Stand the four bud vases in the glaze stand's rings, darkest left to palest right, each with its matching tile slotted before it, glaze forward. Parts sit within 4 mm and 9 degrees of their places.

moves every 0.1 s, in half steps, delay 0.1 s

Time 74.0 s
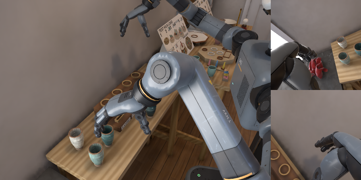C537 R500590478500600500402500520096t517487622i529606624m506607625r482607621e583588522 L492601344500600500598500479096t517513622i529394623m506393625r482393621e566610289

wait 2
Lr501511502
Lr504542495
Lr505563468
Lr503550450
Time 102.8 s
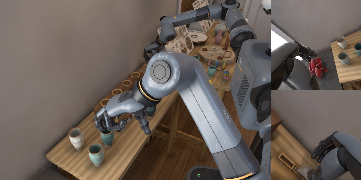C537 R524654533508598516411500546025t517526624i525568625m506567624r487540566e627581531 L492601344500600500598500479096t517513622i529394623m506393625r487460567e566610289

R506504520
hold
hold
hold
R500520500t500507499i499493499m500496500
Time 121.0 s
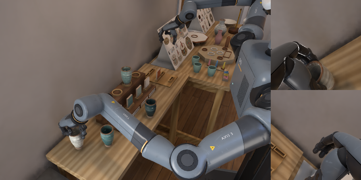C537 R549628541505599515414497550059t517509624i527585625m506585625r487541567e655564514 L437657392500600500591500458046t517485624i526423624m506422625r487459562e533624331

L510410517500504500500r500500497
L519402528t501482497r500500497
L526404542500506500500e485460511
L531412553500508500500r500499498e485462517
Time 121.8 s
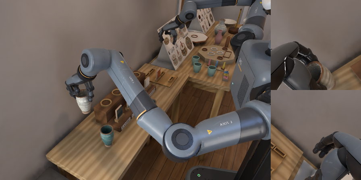C537 R549628541505599515414497550059t517509624i527585625m506585625r487541567e655564514 L449623411500600500587500451046t517486624i526424625m506423625r487458558e528611337

L549452582500510500500
L552454586500510500500
L552460588500510500500
L552464588502512500500
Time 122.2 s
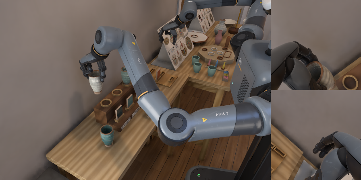C537 R549628541505599515414497550059t517509624i527585625m506585625r487541567e655564514 L460613430500600500583500444046t517486624i526424625m506423625r486458557e526606347

L554468588502512500500
L554472588500510500500
L554476590500510500500
L554480592500510500500e507472558
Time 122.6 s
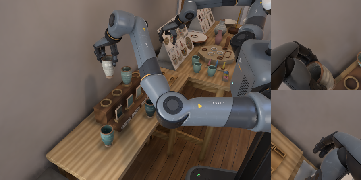C537 R549628541505599515414497550059t517509624i527585625m506585625r487541567e655564514 L472606449500600500578500437046t517486624i526424625m506423625r486458557e525602360

L556486591500512500500
L556490591502512500500
L556500591502510500500
L554512590500510500500
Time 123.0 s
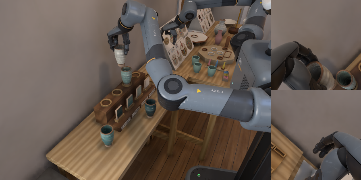C537 R549628541505599515414497550059t517509624i527585625m506585625r487541567e655564514 L486604472500600500572500430046t517486624i526424625m506423625r486458557e529596377

L554528586500510500500
L549544580502510500500
L540564565502508502500
L531580549500506502500
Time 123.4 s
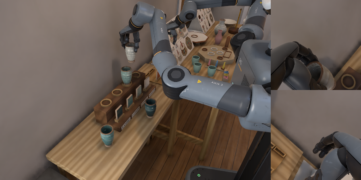C537 R549628542505599515414497550059t517509624i527585625m506585625r487541567e655564514 L497614490500600500566500425046t517486624i526424625m506423625r486458557e534598389

L519584530500506500500
L512576517502504500500
L507558507e499528492
L502536502
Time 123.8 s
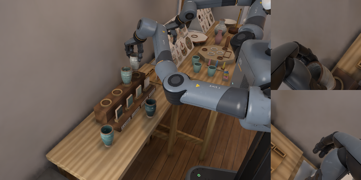C537 R549628541505599515414497550059t517509624i527585625m506585625r487541567e655564514 L500631495500600500564500423046t517486624i526424625m506423625r486458557e535606390

L500516498
hold
hold
hold
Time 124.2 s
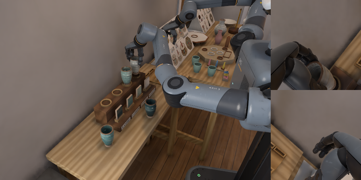C537 R549628541505599515414497550059t517509624i527585625m506585625r487541567e655564514 L500633495500600500564500423046t517486624i526424625m506423625r486458557e535607389

hold
hold
L500496498
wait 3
L502502500
L500506500
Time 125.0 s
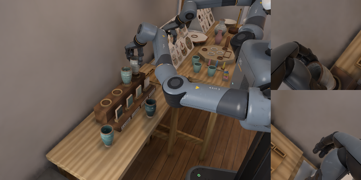C537 R549628541505599515414497550059t517509624i527585625m506585625r487541567e655564514 L500633495500600500564500423046t517486624i526424625m506423625r486458557e535607389

L500508500
L500510500
L502510500
L500508498
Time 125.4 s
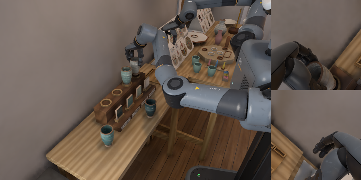C537 R549628541505599515414497550059t517509624i527585625m506585625r487541567e655564514 L500635495500600500564500423046t517486624i526424625m506423625r486458557e535609389

L500508498
L500510498
L502508500
hold
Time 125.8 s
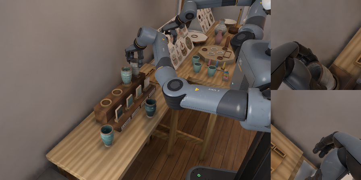C537 R549628541505599515414497550059t517509624i527585625m506585625r487541567e655564514 L500638495500600500564500423046t517486624i526424625m506423625r486458557e535610389

L500500500
hold
hold
L500502500t501486498i500506499m500508497
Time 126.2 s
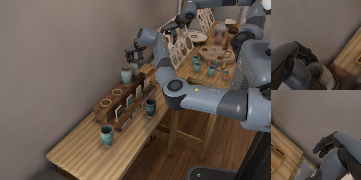C537 R549628541505599515414497550059t517509624i527585625m506585625r487541567e655564514 L500638495500600500564500423046t517486624i526424625m506423625r486458557e535610389

Lt500495500i500502500m500503500
Lt500501500i500499500m500499500
L500502500t500501500i500498500m500498500
L500500500t500501500i500498500m500498500
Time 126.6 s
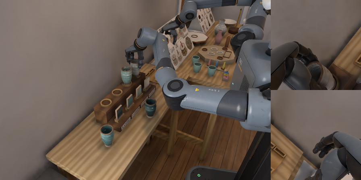C537 R549628541505599515414497550059t517509624i527585625m506585625r487541567e655564514 L500638495500600500564500423049t517488624i526423625m506422625r486458557e535610389

L500492500t500502500i500497500m500498500
L500472500t500505500i501494500m500494500r500501501
L502454496t500510500i501489500m500489500r500501505
L506438479t500513500i501485500m500485500r500502506
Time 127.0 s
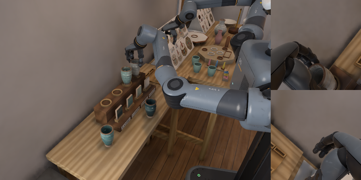C537 R549628541505599515414497550059t517509624i527585625m506585625r487541567e655564514 L500632495500600500564500423062t517494624i527416625m506415625r487459559e535607389

L511430461500498500500t500511500i501487500m500487500r500501506
L518450434r500501505e471488440
L524478413500496500500e466504417
L527500403r500500502
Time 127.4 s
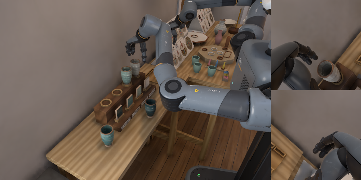C537 R549628542505599515414497550059t517509624i527585625m506585625r487541567e655564514 L504622481499600501566501425085t517505624i528403625m506403625r487460566e529606377

L527510403498496498500
L528516405498494498500
L530520407498494498500
L528528409498496498500
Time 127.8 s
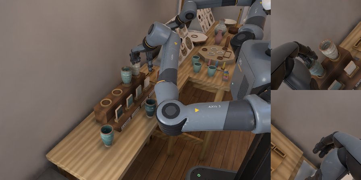C537 R549628541505599515414497550059t517509624i527585625m506585625r487541567e655564514 L510625460499600501568501427086t517505624i528403625m506402625r487460566e527614358

L526538411498496498500
L525552417498496498500e517536418
L522564428
L517570446498498498500
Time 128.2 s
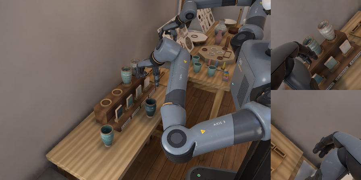C537 R549628541505599515414497550059t517509624i527585625m506585625r487541567e655564514 L515636442500600501570501429086t517505624i528403625m506402625r487460566e531623340

L511570467498498500500
L505558484498498500500
L501540494
L502522498
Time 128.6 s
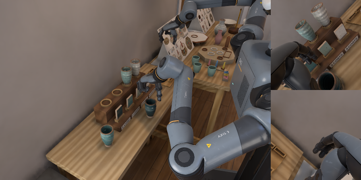C537 R549628541505599515414497550059t517509624i527585625m506585625r487541567e655564514 L517647438500600500571500430086t517505624i528403625m506402625r487460566e534628334

hold
L500500500
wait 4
L500500500
hold
hold
L502528500t500495500i500505500m500505500
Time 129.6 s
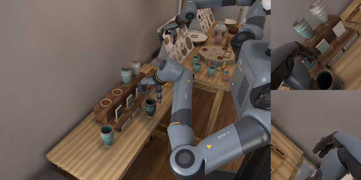C537 R549628541505599515414497550059t517509624i527585625m506585625r487541567e655564514 L517649438500600500571500430086t517505624i528403625m506402625r487460566e535629333

L504554500t500489500i499511500m500511500
L504556500t500489500i499511500m500512500
L502544500t500490500i499511500m500512500
L500528500t500490500i499511500m500512500
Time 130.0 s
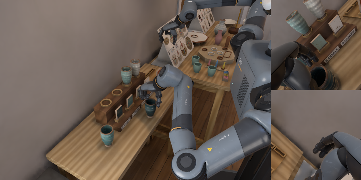C537 R549628541505599515414497550059t517509624i527585625m506585625r487541567e655564514 L518659438500600500571500430063t517494624i527414625m506414625r487460566e538634332

L500512500t500490500i499511500m500512500
Lt500491500i499511500m500507500
Lt500502500i500501500m500501500
Lt501495499i500502499m500503498r500500499
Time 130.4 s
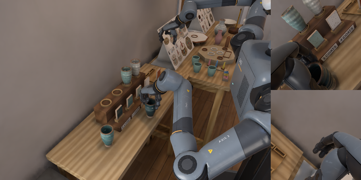C537 R549628541505599515414497550059t517509624i527585625m506585625r487541567e655564514 L517661438500600500571500430048t516488624i526425625m506423625r487460566e538635331

Lt501488499i500505499m500506498r500500497
L500494498t501482498i499508499m500508498
L500484500m500508498r500500497
L498462500t501482497i499510498m500511497r500500497
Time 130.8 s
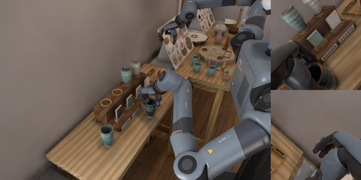C537 R549628541505599515414497550059t517509624i527585625m506585625r487541567e655564514 L518661438500600500571500430047t517487624i526425625m506424624r487460564e538635331

L494442501r500500497e483470508
L480424500500498500500m500511498r500500497
L466416497500496500500m500510498r500500497
L447422497500494500500
